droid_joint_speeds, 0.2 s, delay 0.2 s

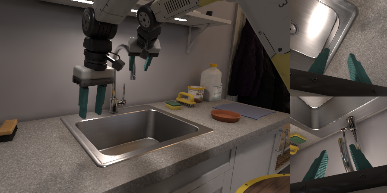R joints -72 53 -73 82 12 37 38, 754 46 435, 71 -29 -64, 37 93 0, 52. L joints 13 23 4 94 -14 50 11, 645 291 306, 20 5 -98, -24 97 0, 44. Camera 83 488 484, 79 -57 -21, -58 -82 3

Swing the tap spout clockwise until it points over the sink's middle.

[-0.21, -0.07, -0.12, 0.13, -0.06, 0.04, 0.03, 0.53, 0.00, 0.00, 0.00, 0.00, 0.00, 0.00, 0.00, 0.60]
